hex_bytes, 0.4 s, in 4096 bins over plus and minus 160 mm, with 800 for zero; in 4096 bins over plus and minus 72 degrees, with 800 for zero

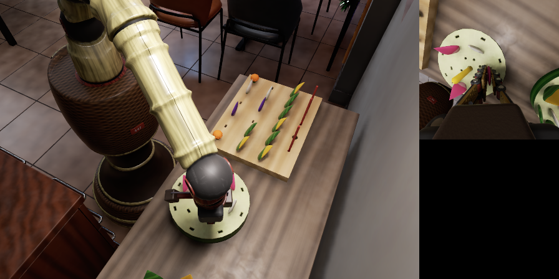R -5 731 308, 0 99 16, 4 16 -99, 10. Base. Camera 1640, -1 80 60, 100 1 0

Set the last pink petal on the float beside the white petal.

7E580E86E80E7FF800ED1800800800
